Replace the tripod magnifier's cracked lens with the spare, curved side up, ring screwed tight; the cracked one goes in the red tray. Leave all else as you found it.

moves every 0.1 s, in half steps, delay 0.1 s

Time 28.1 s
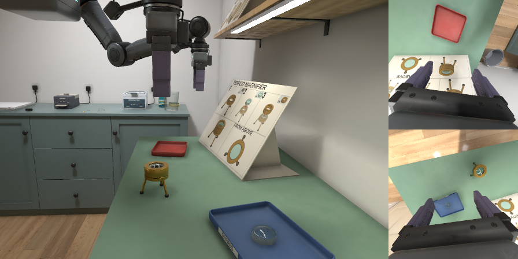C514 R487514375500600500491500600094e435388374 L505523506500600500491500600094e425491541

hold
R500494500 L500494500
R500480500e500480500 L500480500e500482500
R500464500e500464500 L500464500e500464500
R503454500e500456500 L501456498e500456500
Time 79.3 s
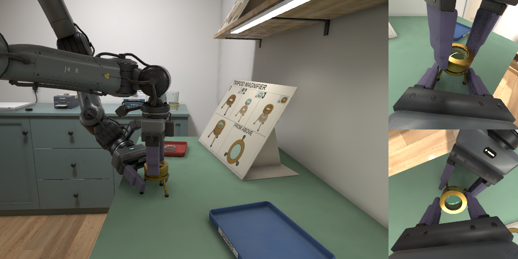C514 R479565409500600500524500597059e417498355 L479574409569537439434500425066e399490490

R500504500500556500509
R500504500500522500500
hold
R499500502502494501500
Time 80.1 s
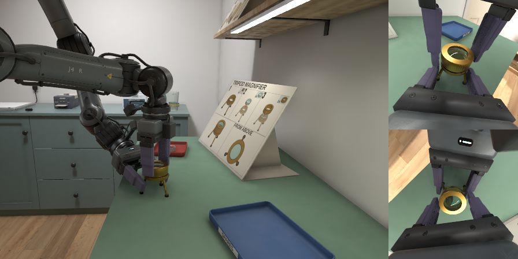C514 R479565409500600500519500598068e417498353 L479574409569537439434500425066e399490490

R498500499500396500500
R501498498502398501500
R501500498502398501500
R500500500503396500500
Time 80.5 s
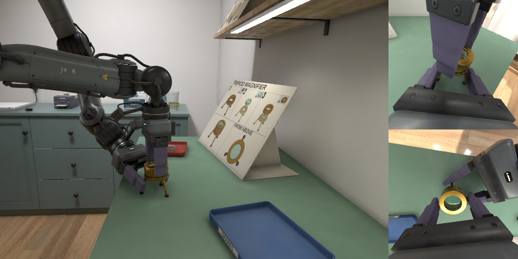C514 R479565409500600499443500582068e416498348 L479574409569537439434500425066e399490490

R500500500500396500500
R500500500500396500500
R502500501500396500500
R500500500502396501500
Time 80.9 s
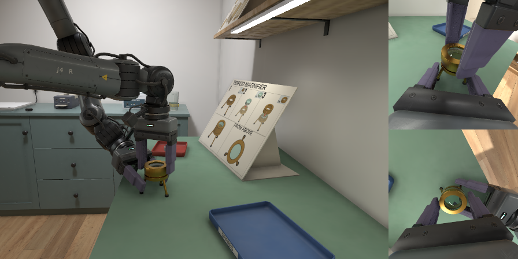C514 R479565409500600499403500525068e416498345 L479574409569538439434500425066e399490490

R500500500502396501500
R499500502500396500500
R502500501500396500500
R502500501500396500500
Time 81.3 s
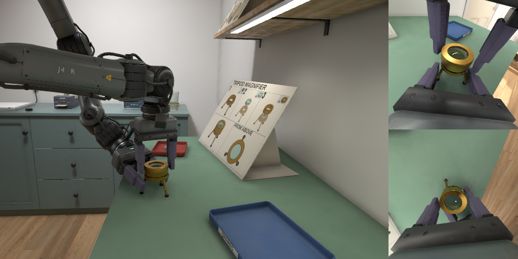C514 R479565409500600499421500439068e418498344 L479574409569538439434500425066e399490490

R500500500500396500500
R500500500502396501500
R500500500502396501500e511500506
R500500503500396500500
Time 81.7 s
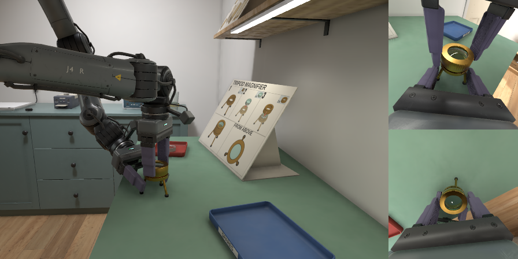C514 R479565409500600500479500402068e420498345 L479574409569538439434500425066e399490490

R500500500500396500500
R500500500500398500500
R500502500499402502500
R499500502499412502500e527496504
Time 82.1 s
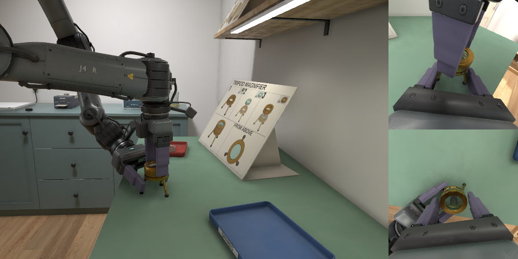C514 R479565409501600500555500417068e426498345 L479574409569538439434500425066e399490490

R499500502500446500500
hold
hold
R500500500500500503479
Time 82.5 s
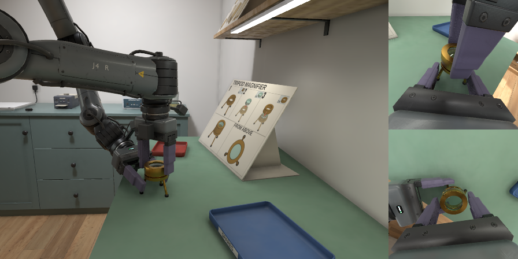C514 R479565409501600500585499447068e430497345 L479574409569537438434500425066e399490490

hold
R500500500500502500500
hold
hold
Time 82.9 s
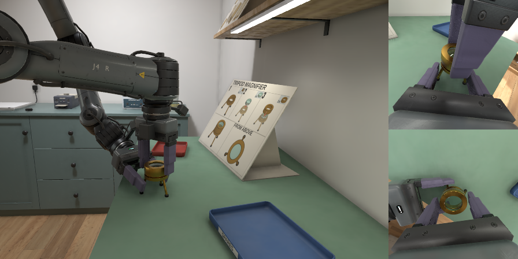C514 R479565409500600500585500447062e430497346 L479574409569537438434500425066e399490489

hold
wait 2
R500500500500540500500
R500500500500580500500
R500500500500598500500
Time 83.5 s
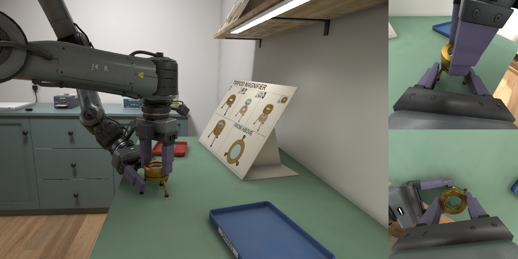C514 R479565409500600500578500437059e428497346 L479574409569537438434500425066e399490490

R500500500500604500500
R500500500500606500500
R500500500500606500500
R499500502500606500500
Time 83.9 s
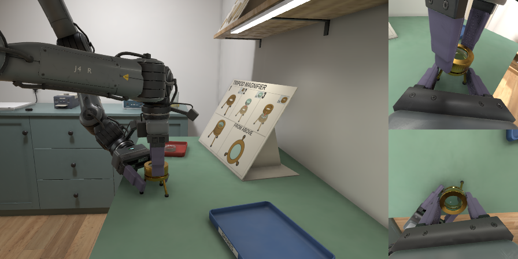C514 R479565409500600500512500401059e422498345 L479574409569537439434500425066e399490490

R499500502500606500500
R499500502500606500500
R499500502500606500500
R499500502500604500500
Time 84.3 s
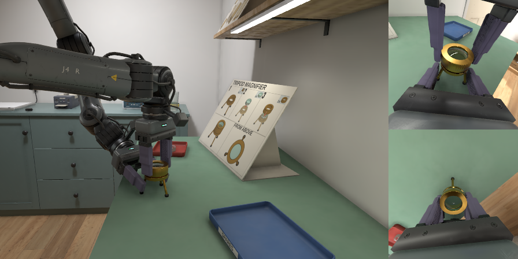C514 R479565409500600500436500423059e418498344 L479574409569537439434500425065e399490490

R499500502502604501500
R499500502502606501500
R499500502500606500500
R500500503500604500500
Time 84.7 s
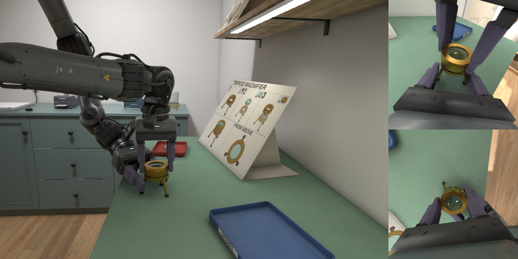C514 R479565408500600500400500492059e416498345 L479574409569537438434500425065e399490490

R500500503500604500500
R500500503500606500500
R500500503500606500500
R500500503500604500500e500502528
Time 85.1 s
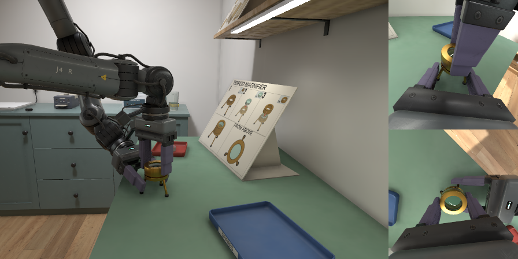C514 R479565409500600499432500574059e416498347 L479574409569537438434500425065e399490490

R500500503501604498500
R502500501501604498500
R502500501502604501500
R502500501502602501500
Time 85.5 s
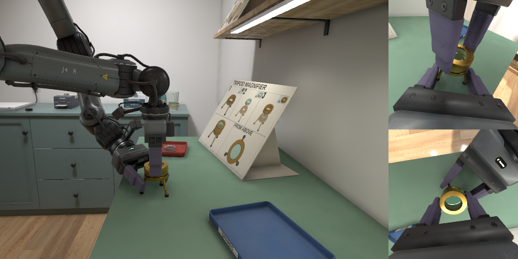C514 R478565409500600500495500600059e416498352 L479574409569537438434500425065e399490490

R502500501500590500510
R502500501500554500509
hold
R502500501500502500500
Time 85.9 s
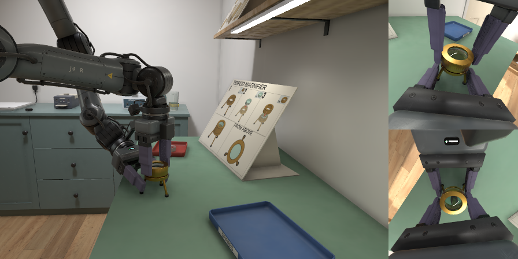C514 R479565409500600500555500584059e416497359 L479574409569537438434500425065e399490490

R500500500500492500500
R500500500500458500500
R498500499500424500500
R498500499500404500500
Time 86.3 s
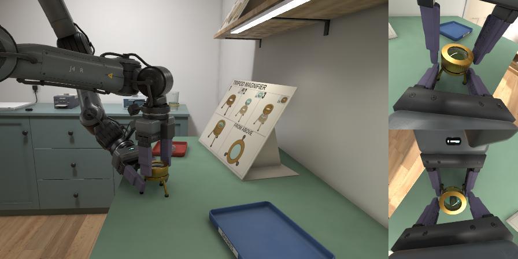C514 R479565409500600500544500590068e416497357 L479574409569537438434500425065e399490490

R500500500500396500500
R500500500502396501500
R500500500502396501500
R500500500500396500500
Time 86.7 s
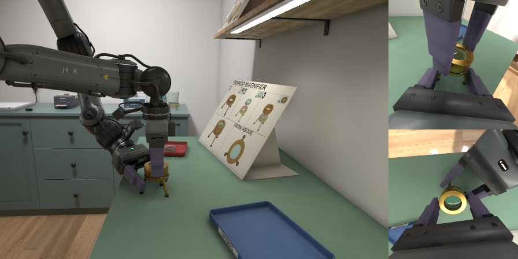C514 R479565409500600500460500592068e416498349 L479574409569537438434500425065e399490490

R501500498501396498500
R501500498502396501500
R500500500502396501500
R502500501500396500500
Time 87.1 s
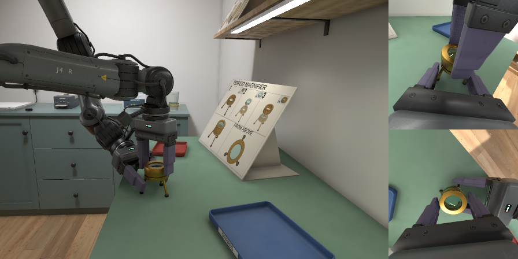C514 R479565409500600500406500534068e415498346 L479574409569537438434500425065e399490490

R500500500500398500500
R500500500500396500500
R499500502502396501500
R500500500502396501500
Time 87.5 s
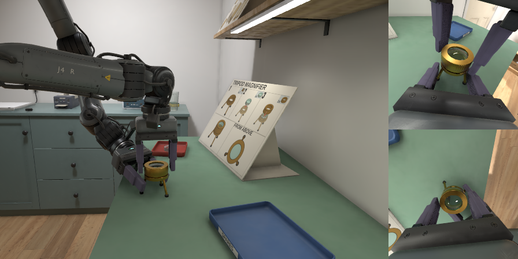C514 R479565409500600499406500466068e417498344 L479574409569537438434500425065e399490490

R500500503500396500500
R502500501500396500500
R500500500500396500500
R500500500500396500500e510500503
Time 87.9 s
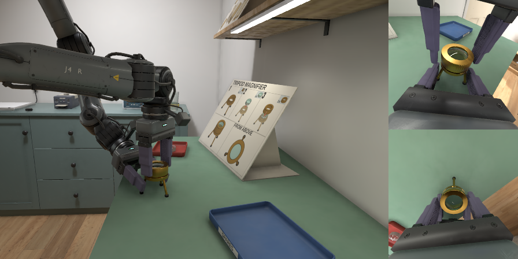C514 R479565409500600500460500408068e420498345 L479574409569537438434500425065e399490490

R500500500502396501500
R499500502500396503500
R500500500500398500500
R500500500500402500500
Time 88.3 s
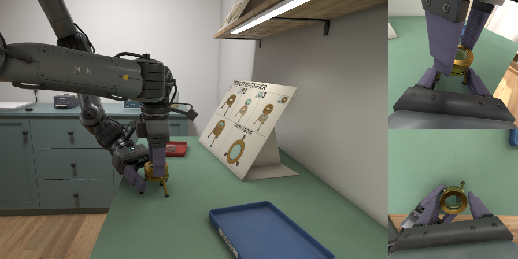C514 R479565409500600500538500408068e423498345 L479574409569537438434500425065e399490490

R498502499500412500500
R499500502500446500500
hold
hold
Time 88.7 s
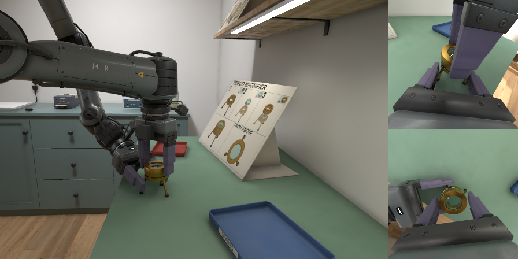C514 R479565409501600500585499448068e430497345 L479574409569537438434500425065e399490490

R500502500499502502479
hold
hold
hold
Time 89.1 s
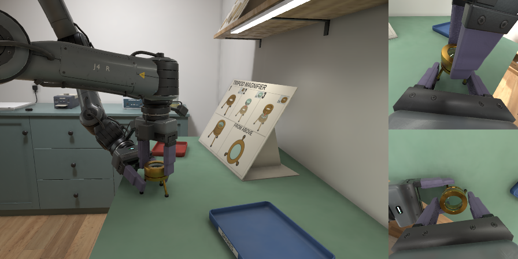C514 R479566409500600499585500447064e430497346 L479574409569537438434500425065e399490490

hold
hold
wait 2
R499500502500540500500
R500500500501580498500
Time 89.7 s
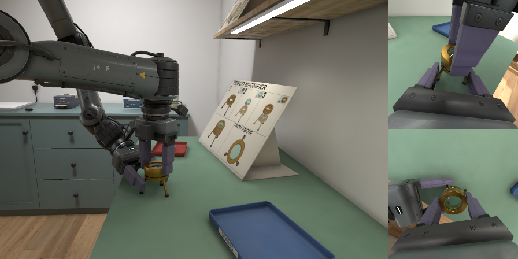C514 R479566409500600499583500444059e430497346 L479574409569537438434500425065e399490490

R500500500501598498500
R500500500502604501500
R500500500502606501500
R499500502500606500500
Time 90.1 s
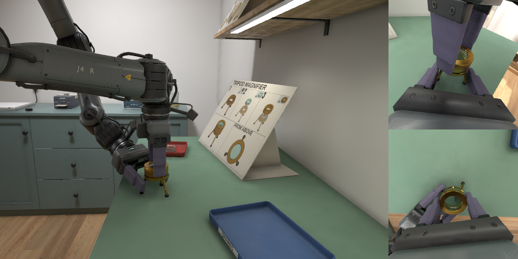C514 R479566409500600500522500403059e424498345 L479574409569537438434500425065e399490490

R499500502500606500500
R499500502500606500500
R499500502500606500500
R499500502500606500500
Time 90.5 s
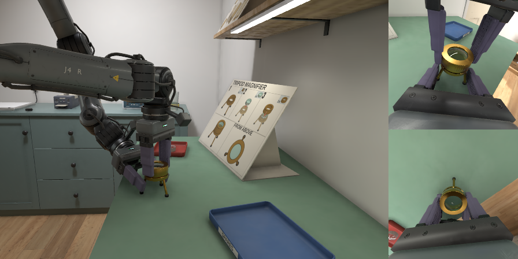C514 R479566409500600499445500416059e419498344 L479574409569537438434500425065e399490490

R499500502502606501500
R499500502502606501500
R499500502500606500500
R499500502500606500500
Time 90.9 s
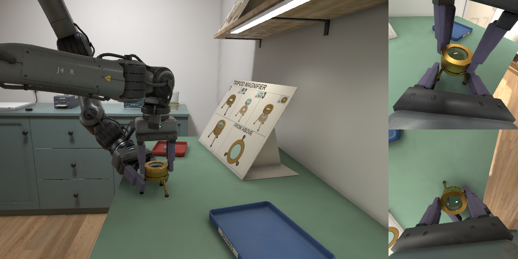C514 R479566408500600500402500482059e416498345 L479574409569537438434500425065e399490490

R500500503500606500500
R500500503500604500500
R500500503501604498500
R500500503501606498500e500500523
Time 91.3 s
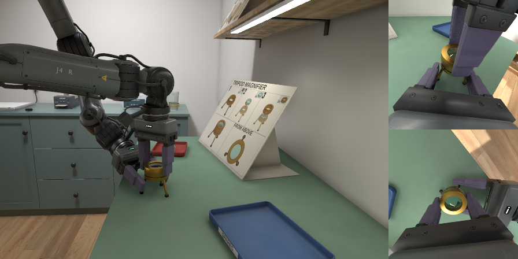C514 R479566409500600500425500566059e415498346 L479574409569537438434500425065e399490490

R500500503500606500500
R500500503500604500500
R502500501503604500500
R502500501500604500500
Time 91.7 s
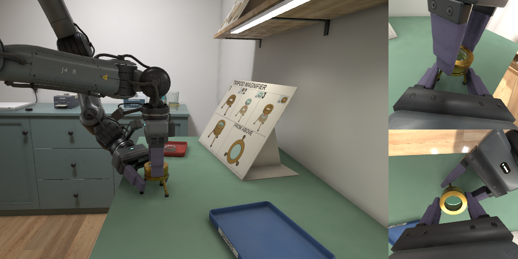C514 R479566409500600500495500600059e416498352 L479574409569537438434500425065e399490490

R502500501500602500500
R502500501500590500510
R502500501500554500509
R502500501500520500500
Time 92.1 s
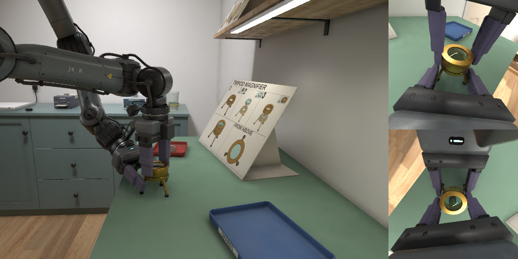C514 R479566409500600500553500585059e416497358 L479574409569537438434500425065e399490490

hold
hold
hold
R498500499500492500500
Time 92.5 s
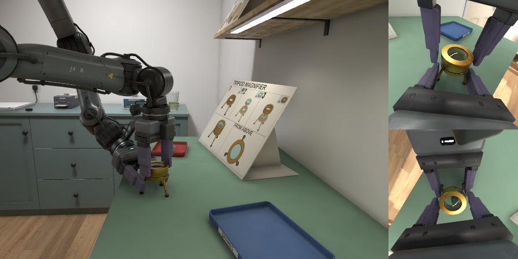C514 R479566409500600500556500583068e416497359 L479574409569537438434500425065e399490490

R498500499500458500500
R500500500500424500500
R501500498500404500500
R500500500500396500500
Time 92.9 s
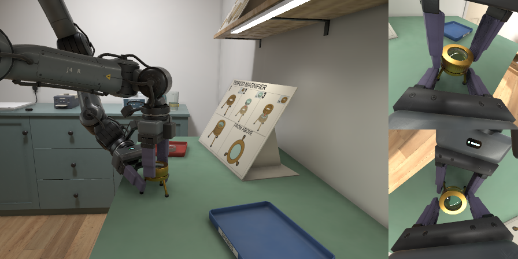C514 R479566409500600500509500600068e416498353 L479574409569537438434500425065e399490490

R498500499500396500500
R498500499502396501500
R500500500502396501500
R500500500500396500500
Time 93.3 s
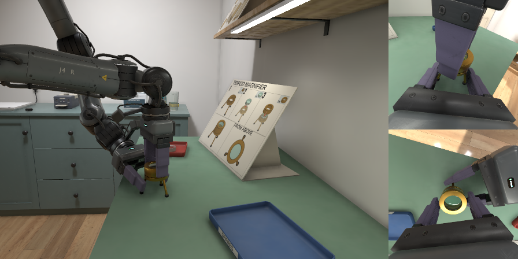C514 R479566409500600500442500582068e416498349 L479574409569537438434500425065e399490490

R500500500500398500500
R500500500500396500500
R500500500502396501500
R500500500502396501500
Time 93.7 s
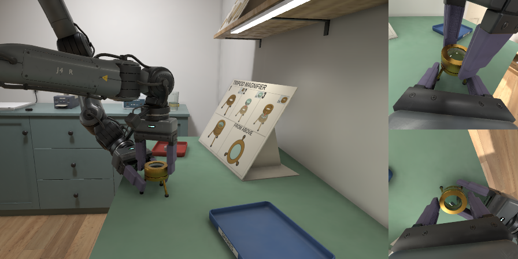C514 R479566409500600499401500515068e416498345 L479574409569537438434500425065e399490490

R500500503500396500500
R502500501500396500500
R500500500502398501500
R500500500502396501500
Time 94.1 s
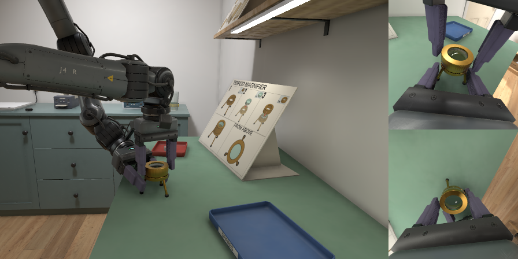C514 R479566409500600499421500439068e417498344 L479574409569537438434500425065e399490490

R500500503500396500500
R502500501500396500500
R500500500500396500500e513500503
R500500500500396500500
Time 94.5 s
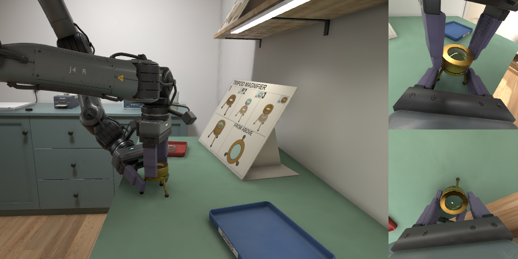C514 R479566409501600500499500400068e421498345 L479574409569537438434500425065e399490490

R497500500500396500500
R500500500500398500500
R500500500500402503500
R499500502500410503500
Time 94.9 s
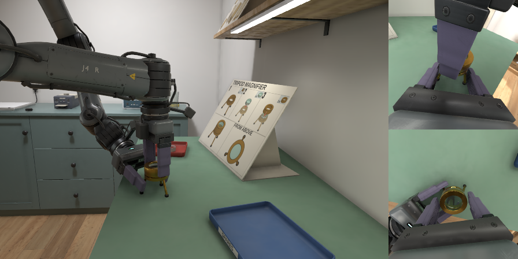C514 R479566409500600500570500429068e428497345 L479574409569537438434500425065e399490490

R499500502500446500500
hold
hold
R499500502499502502479
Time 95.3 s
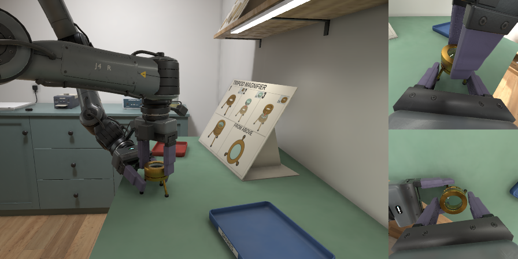C514 R479566409501600500585499448068e431497345 L479574409569537438434500425065e399490490

hold
R500500500500500500500
hold
hold
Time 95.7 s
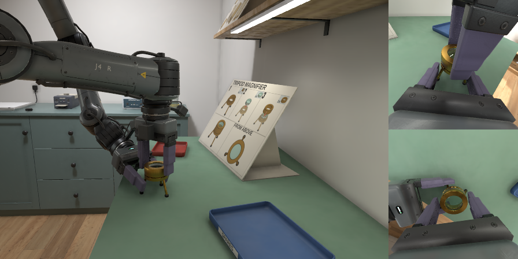C514 R479566409500600499585500447061e431497346 L479574409569537438434500425065e399490490

hold
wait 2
R499500502502538501500
R500500500502578501500
R499500502500594500500
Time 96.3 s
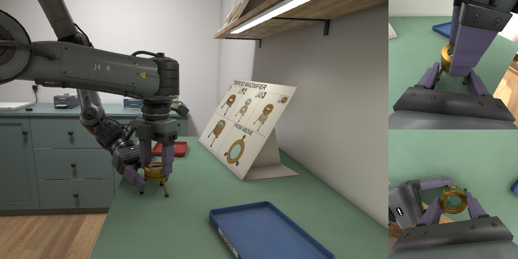C514 R479566409500600500578500438059e429497346 L479574409569537438434500425065e399490490

R499500502500600500500
R499500502500602500500
R500500500500602500500
R500500500500600500500
